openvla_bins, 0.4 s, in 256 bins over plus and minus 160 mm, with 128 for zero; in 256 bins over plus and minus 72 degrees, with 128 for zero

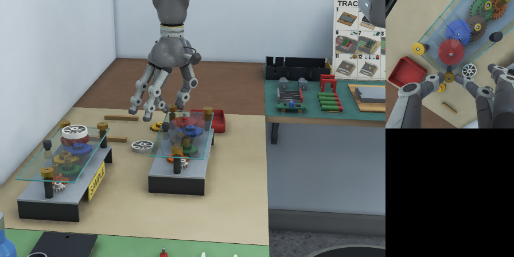R -53 -65 1463, -1 93 37, -79 22 -57, 20, tips 0 -24 176, 30 95 176, 0 20 178, -30 98 176. Base. Camera 603, 1 -93 -37

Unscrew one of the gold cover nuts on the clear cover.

129 128 128 129 47 95 9 128 128 128 128 128 128 128 128 128 128 128 128 128 128 128
